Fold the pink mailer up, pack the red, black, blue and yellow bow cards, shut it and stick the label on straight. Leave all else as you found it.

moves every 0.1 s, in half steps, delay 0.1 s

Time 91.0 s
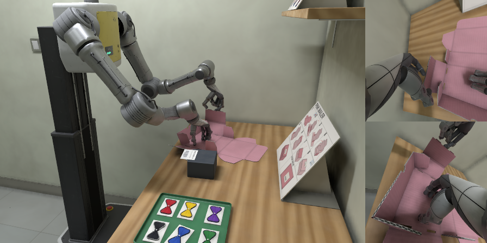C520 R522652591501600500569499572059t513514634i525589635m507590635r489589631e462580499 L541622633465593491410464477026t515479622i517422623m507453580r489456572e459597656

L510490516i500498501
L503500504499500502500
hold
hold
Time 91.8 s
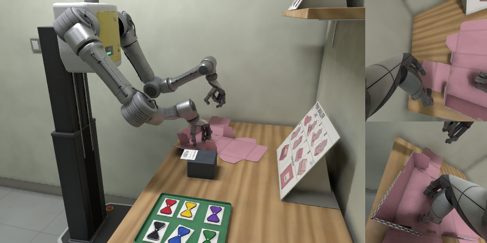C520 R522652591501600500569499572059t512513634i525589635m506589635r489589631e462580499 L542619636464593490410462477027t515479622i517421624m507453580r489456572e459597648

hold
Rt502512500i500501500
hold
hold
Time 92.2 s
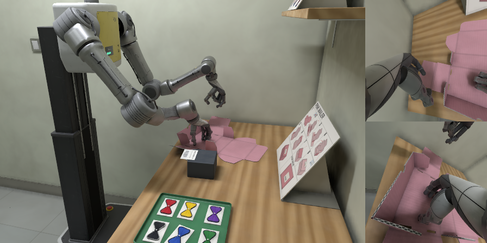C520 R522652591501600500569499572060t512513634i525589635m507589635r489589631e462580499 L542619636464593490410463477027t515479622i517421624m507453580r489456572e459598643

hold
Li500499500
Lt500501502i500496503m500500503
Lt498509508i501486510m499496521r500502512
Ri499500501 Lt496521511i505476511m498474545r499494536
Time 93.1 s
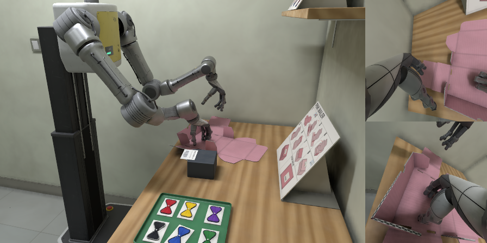C520 R522652591501600500569499572059t512513634i525589636m506588636r489589631e462580499 L542619636464593491410463477099t509508634i524389635m506396636r487400633e459598643

Lr501486498
L502502501500502500500t500499500i500501500m500499499r500495499
Ri500500499 L504502495498514499500e501498521
Rm500501501 L510504489495530496500t500497501i500503501r500502500e504496553
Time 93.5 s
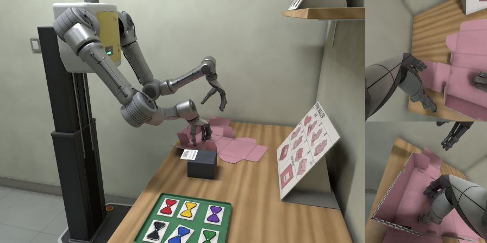C520 R522652591501600500569499572059t512513634i525589636m506588636r489589631e462580499 L543620636464593492409463481103t509508633i525389635m506389635r488388631e459598644

L512504488494538495500m500501500r500503500e506490576
L510504487491540496500t500498500m500502500r500501500e507488570
L511504485491540496500t500498500r500503500e507490545
L510504483491540496500t500489502i500506501m500504501r500504500
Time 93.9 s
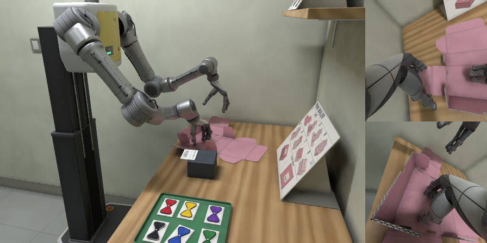C520 R522652591501600500569500572059t512513634i525588635m506588635r489589631e462580499 L545620633465594497406466508098t509505634i525391636m506391635r488391631e461596657

L513502482492540494500t500499500i500501500r500503500
Ri500500501m500501502 L511502485492540494500t500499499i500502499m500505500r500503500
L511504485492540494500i500501499r500503500
L511504485491540496500t500498499i500502499m500504499r500504500
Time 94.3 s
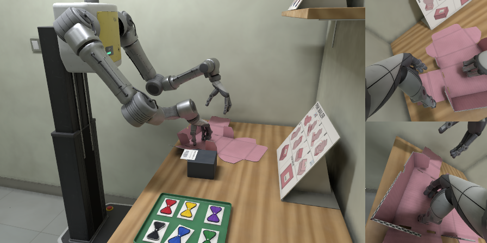C520 R522652591501600500569499572059t512513634i525588635m506588635r489589631e462580499 L547621630469595502412470536090t510502634i525396636m506396635r489395631e463594661

L511504485493540497500t500499500i500501500m500501500
L511504485494540495500t500491501i500505501m500503500r500504500
L510504487494540495500t500499500i500501500m500502500r500501500
Ri501501500 L510504487491540496500t501497500i500503500m500504501r500503500
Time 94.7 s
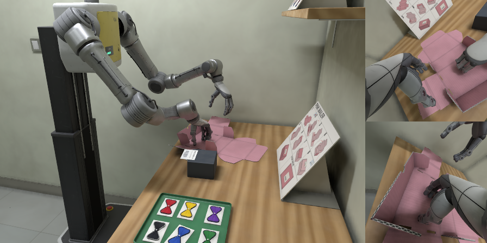C520 R522652591501600500569499572059t512513634i525588636m506588635r489589631e462580499 L549622627473596506425475561081t511496634i525399636m506399635r489399631e466591664

L511504485491538496500i500502499m500503500r500503500
L511504485492538494500t501497500i500503500m500504500r500504500
L511502485492540494500t500497500i500504500m500503500r500503500
L510504487494540495500t500494500r500504500
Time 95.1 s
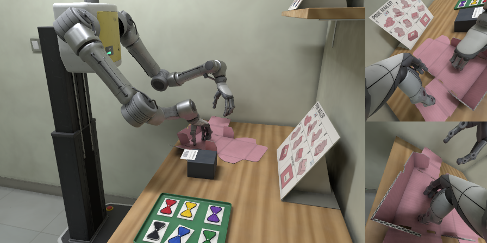C520 R522652591501600500569499572059t512513634i525588635m507588635r489589631e462580499 L551622624479597508444481581076t511495634i525402636m506404635r489403631e470588666

L512504488493540497500t500501500i500500499r500501500
L511504485493540497500t500498500i500502500m500504500r500503500
L511504485493538497500t500500499i500501500m500501500r500503500
Rm500502501 L511504485492538494500t500490500i500506501m500502500r500504500
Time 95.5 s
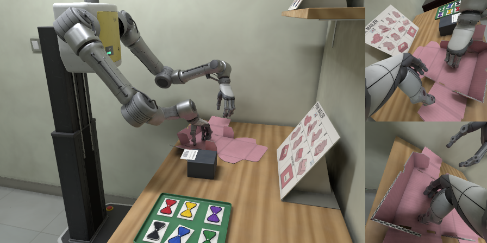C520 R522652591501600500569499572059t512513634i525588635m507588635r489589631e462580499 L554623621484598509469487594070t512492634i525405635m506407635r489407631e476584667

Ri500502500 L510502487492540494500t500499500i500501500r500501500
L510502487494540495500t500498500i500503500m500505500r500503500
Rt502512499 L510504487493540497500t500498500i500504500m500505500r500503500
L510506487493538497500t501496500m500505500r500504500
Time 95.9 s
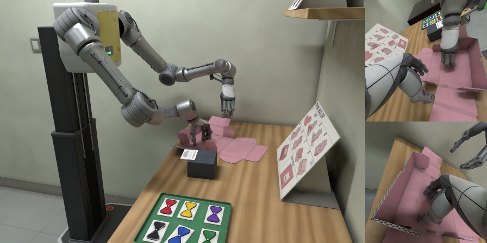C520 R522652591501600500569500572059t512513634i525588635m507589635r489589631e462580499 L556624618490599507497492600062t512488634i525409636m506410636r489410631e482580666

L510504487494540495500t501496500i500504500m500504500r500504500
L510506487494540495500t500496500m500502500r500504500
Rm499501502 L512506488494540495500t501486498i500508499m500505499r500504500
L513510486493538497500t500499500i500502500m500503500r500502500
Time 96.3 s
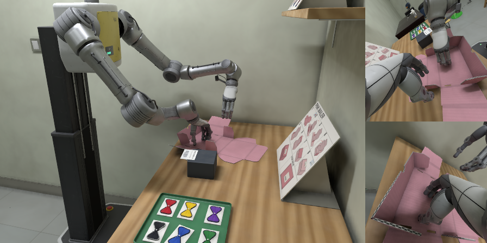C520 R522653591501600500569499572059t512513634i525589635m507589635r489589631e462580499 L558625615496600505525497597050t514480634i525415635m506415635r489415631e489575663

Rt502512500 L510512487493538497500t500499500i500503500m500505500r500504500
L510516489493536497500t500498500i500503500m500501500r500505500
L509522491495528496500t501485498i500509499m500503499
L508530493497518496500t500500501i500502500m500502500r500501500
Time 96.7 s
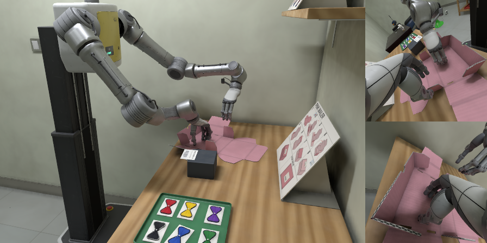C520 R522652591501600500569499572059t512513634i525588635m506589635r489589631e462580499 L560628613499600500548500588038t515474633i525421635m506419635r489420631e495570658

Ri501501501m500501502 L504538497499510497500t500501501i500502500m500504500r500503500
L503538499t500502501i500503500m500504500r500504500
L500528500i500501500m501500500
Lt501489498i500505499m500502500
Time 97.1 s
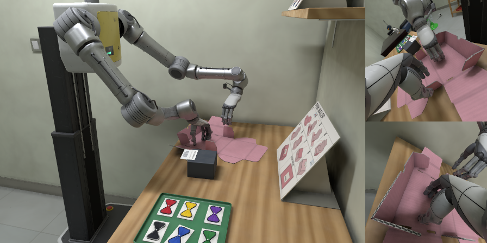C520 R522652591501600500569499572059t512513634i525588636m507589635r489589631e462580499 L561635612500600500552500586035t514474634i525424635m506423635r489424631e496570655

Lt500499500i500500501m500500501
Ri500501500 Lt499500500i500500501m500501500
L502502501m500501500r500501500
L503512499t500500501i500503500m500505500r500503500
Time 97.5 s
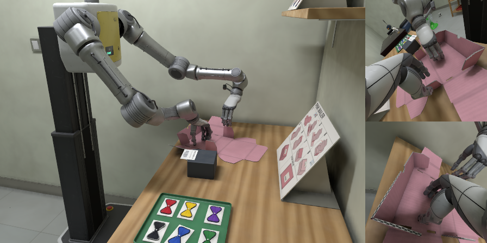C520 R522652591501600500569499572059t512513634i525588636m507589635r489589631e462580499 L561635612500600500551500586031t515471634i525424636m506424635r489425631e496570655

L502522496t500496499i500505499m500502500r500505500
L501528494t500500501i500502500r500501500
L503528495t500498500i500504500m500503500r500502500
Ri500502500 L503524495t500497500i500505500m500505500r500504500
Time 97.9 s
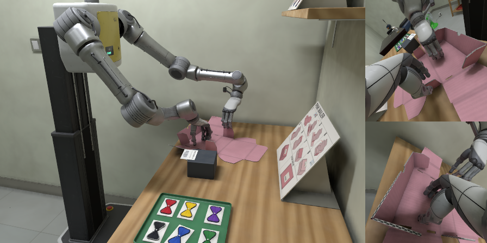C520 R522652591501600500569499572059t512513634i525588636m507589635r489589631e462580499 L561640611500600500551500586027t515470634i525428636m506427635r489428631e497569652

L501518498t501495500i500506500m500505500
L500516500t501496500i500505500m500505500r500505500
L502514501t501496500m500505500r500504500
Ri501502499 L502510501t500494498i500504498m500502499
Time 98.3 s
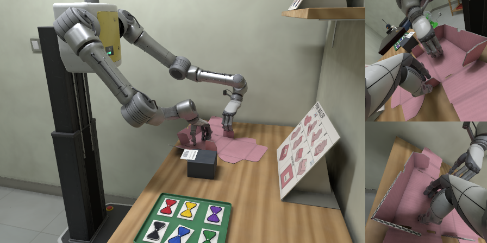C520 R522652591501600500569499572059t512513634i525588636m506589635r489589631e462580499 L561643611500600500551500586014t516465634i525435636m506434635r489434631e497569649

Lt501486495i499508497m500504498
Lt500502500i500499500m500499500
Ri499499500 Lt499498500i500501500m500501500r500503500
Ri499498501 Lt500488496i499507498m500504499
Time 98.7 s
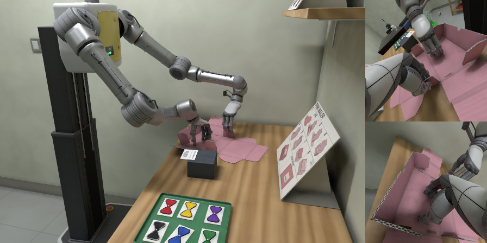C520 R522652591501600500569500572060t512513634i525590635m506589635r489589631e462580499 L561644611500600500551500586008t517460633i524438634m506435635r489436631e497569649

Lt503474489i498514494m500508497
Rt502513500 Lt502476488i498514494m500508497r500503500
Lt502478489i498516493r500503500
L502500501t501478490m499506498r500505498
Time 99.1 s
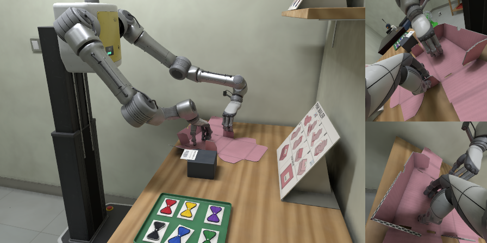C520 R522652591501600500569499572060t512513634i525589635m506588635r489589631e462580499 L561644611500600500551500586000t518454631i525440634m507439633r489439632e497569649

Lt502478490i497517493m499507498r500505498
Lt502477489
Lt502476489i496517493m500507497
L496498503t502475488
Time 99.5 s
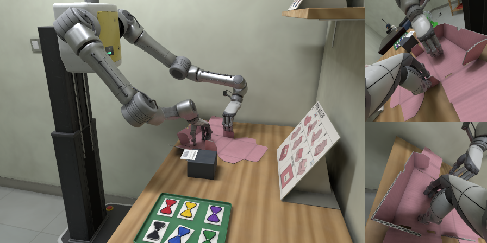C520 R522652591501600500569500572060t512513634i525589635m506588635r489589631e462580499 L561644611500600500551500586000t518455632i525441634m506440634r489440631e498568649

Ri500498500 L489496506501500498500t502475488
L482494511501500494500t502475488
L473494516501500494500t502475488i497517492r500503499
L467498520501500494500t502475488
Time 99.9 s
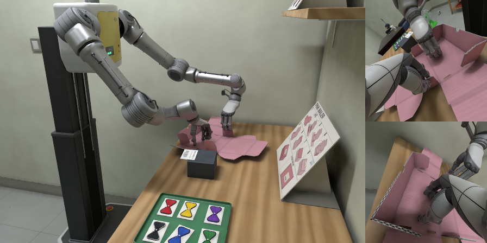C520 R522652591501600500569500572060t512513634i525589635m507588635r489589631e462580499 L558642612504600500552498586000t518455632i525441635m506441633r489441631e492574655

L464502521501498494500t502475488
L464508521502498492500t502474487m500505498
Rm499501501 L461514522502500492500t502474487r500501500
L464520521503500495500t502474488
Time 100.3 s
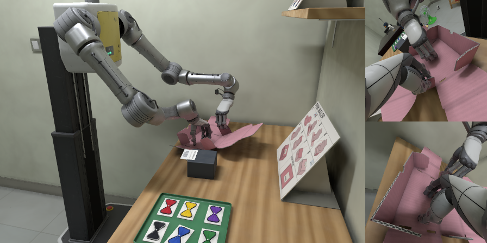C520 R522652591501600500569500572059t512513634i525589635m507589635r489589631e462580499 L552642615511599501551494586000t518455632i527442635m507442633r489442631e483580664

Rm498501501 L467526520503500495500t502474487
Rt502512499 L473530516503500495500t502474487i495518491r500502499e464524512
L474532512502500496500t502474487
Ri499497500 L481530509502500496500t502474487m499503499r500501500
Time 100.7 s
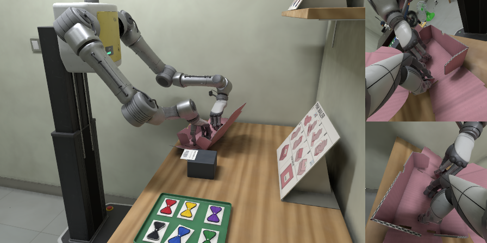C520 R522652591501600500569500573060t512513634i525589635m506589635r489589631e462580499 L547646618516599501550491586000t518457633i531444634m507443633r489442630e475585667

L486530507t503473487
Rt502512500m500501502 L489532504t503473487m500502500
L496536500t503472486i490517491
L498536499t503472486
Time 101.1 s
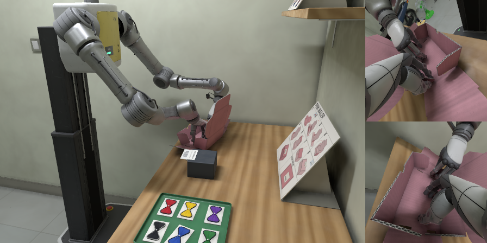C520 R522652591501600500569500573060t512513634i525589635m506589635r489589631e462580499 L545650619517598502549490586000t518456632i531443634m506442633r489442631e473586668

L502532496t503473487i490518491m500503499
L503528495t504473487i490518490r500502499
R496534494 L503532495t503473487i493512494m499505497r500504499
R496498494 L504532497500500500500t503473487i496513494
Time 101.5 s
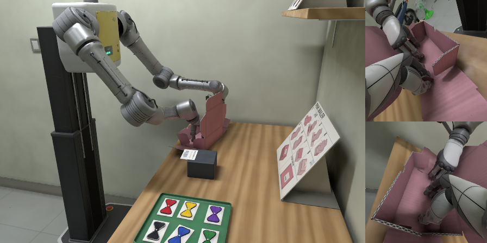C520 R522652591501600500569499572058t513514634i524588635m506590635r489589631e462580499 L545652619517598502550489586000t518457632i525443633m506443633r489443630e473586667

R498456495 Lt503473487m500504498
R503414495t500499500i501500500m501498500e521466464 Lt503473487r500503499
R505392489t499491500i501502500m501499499e533450458 Lt503473487
R507392477t498490500 Lt503473487
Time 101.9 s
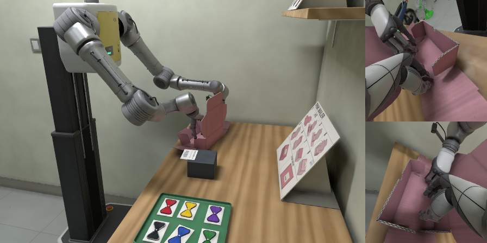C520 R521639589501600500570499572052t514520634i525587635m507589636r489589631e466575493 L546653619517598502550489586000t518457632i524444633m506443632r489444631e473586667

R513398468m500499499 Lt503472487
R540432457 Lt503472487
R569470451 Lt503472487
R560494462 Lt503472487
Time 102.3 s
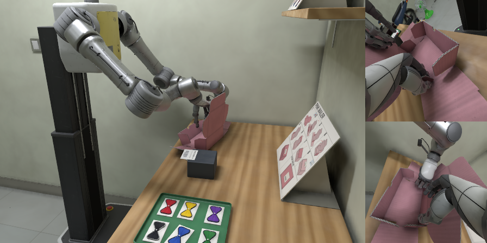C520 R528625581501600500570499572058t513514634i525588635m507588635r490589631e471565485 L546653619518598502550489586000t518457632i524444633m506443632r489444631e474586667

R527498484 Lt503472487i498513495
R482498500 Lt503472487r500503499
R449498505r498501500 Lt503472487
R430498507r498500500e473520483 Lt503472487
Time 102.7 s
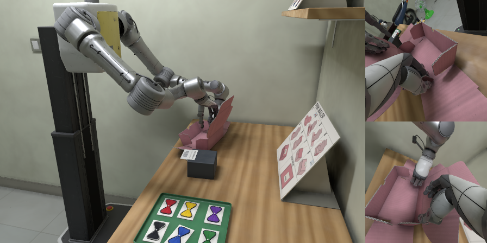C520 R527624580501600500569499572058t513514634i525588635m507588635r489590631e470565483 L546653618517598502550490586000t517457633i524444633m506443632r489445630e473586667

R430498507r498499500 Lt503472487
R455500507r500499500 Lt503472487
R481502507r501500500 Lt503472487
R498502504 Lt503472487
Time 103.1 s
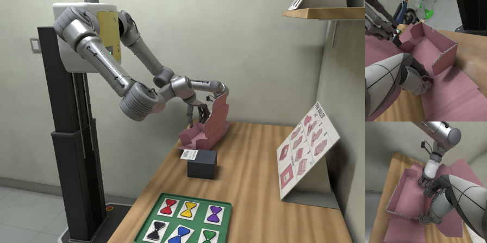C520 R517623581501600500570499572059t512513634i525588635m507588635r488589631e466568481 L546653618517598502550489586000t517457633i523444633m506443632r489445630e473586667

Lt503472487
Lt503472487
Lt503472487
Lt503472487
R505504503 Lt503472487
Lt503472487
Lt503472487
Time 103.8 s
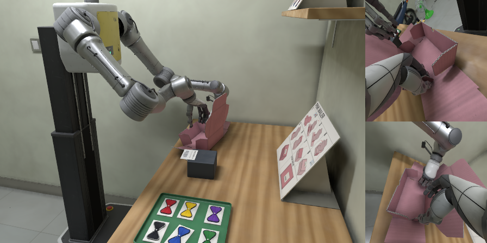C520 R517624581500600500570499572059t512513634i525588635m507588635r489589631e466568482 L546653618517598502550489586000t517457633i523444633m506443632r489445630e473586667

Lt503472487
Lt503472487
Lt503472487
Rt499497500i500505501m500502500r500498500 Lt503472487
Rt498490501i500513502m500509501r499482493 Lt503472487
Rt497482500i500516501m500517501r499462475 Lt503472487
Rt497481499i500513499m500520500r500459451 Lt503472487
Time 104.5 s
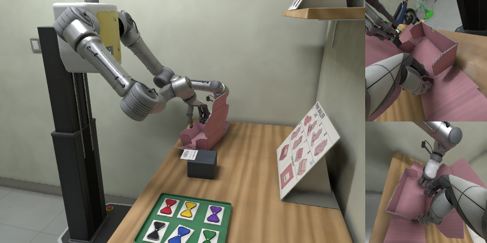C520 R517624581500600500570499572074t511506635i525599637m507594636r488575627e466568482 L546653618517598502550489586000t517457633i523444633m506443632r489445630e473586667

Rt498487498i500511498m500515499r501477451 Lt503472487
Rr501494470 Lt503472487
Lt503472487
Rr501500497 Lt503472487
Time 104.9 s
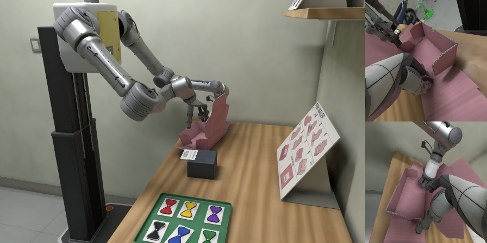C520 R517624581500600500570499572104t509490633i525612635m507613636r489543573e466568482 L546653618517598502550489586000t517457633i523444633m506443632r489445630e473586667

R497500501500504500500t500501501i500499501m500499500 Lt503472487
R486500498502518501500 Lt503472487
R473502492505532503500t500503501i500497501m500498500 Lt503472487
R469502486505538503500t500504501i500499500 Lt503472487
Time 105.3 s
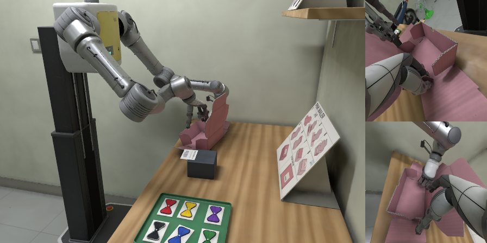C520 R515624581500600501575499566104t509490633i525610636m507612635r490543571e461572482 L546653618517598502550490586000t517457633i524444633m506443632r489445630e473586667

R472502480505540503500t500511503i500497501m500495501r500501498 Lt503472487
R475504477505540503500t500500499i500501500m500497500r500501500 Lt503472487
R477504474505540503500t499503500 Lt503472487
R480504473505540503500t499513502i500497501m500494500r500500498e452532504 Lt503472487
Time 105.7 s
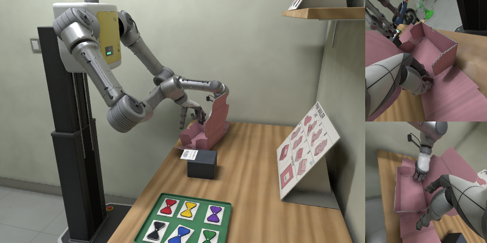C520 R510624576499600506591498542096t510495634i525607636m507608636r490544571e450581482 L546653618517598502550490586000t517457633i523444633m506443632r489445630e473586667

R480502471505540503500t500498500i501501499m500498500r500499500e454530505 Lt503472487
R480504471504540502500t499495499i501501499e453530507 Lt503472487
R480504471504540502500t499493497m500500499 Lt503472487
R480504471505540503500 Lt503472487
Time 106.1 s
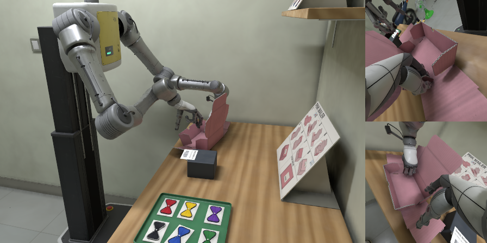C520 R505624570500599511599498515092t510496635i526604637m507605636r490543571e440587483 L546653618517598502550489586000t517457633i523444633m506443632r489445630e474586667

R480504471505540503500t500501499i500502498m500498500 Lt503472487
R480504471505540503500t500502500i500500498 Lt503472487
R480504471503540504500t500509501i500504499m500494500r500501499e460522514 Lt503472487
R480506471503540504500t500502500i500508498m500498500r500501500 Lt503472487
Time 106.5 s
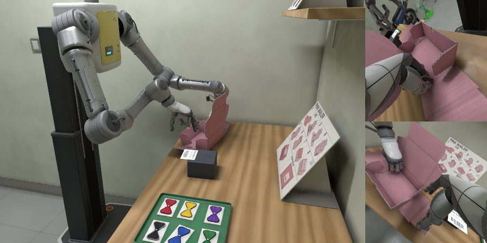C520 R501625564502599515599500486089t510498634i525602637m507603635r490543571e430593486 L546653618517598502550490586000t517457633i523444633m506443632r489445630e474586667

R480508473505540503500t500503500i500504499m500498500 Lt503472487
R479510475505540503500i500496499 Lt503472487
R479512475505540503500t500503500i500491500m500498500 Lt503472487
R480514477505538504500t500503500i500497500e464518525 Lt503472487
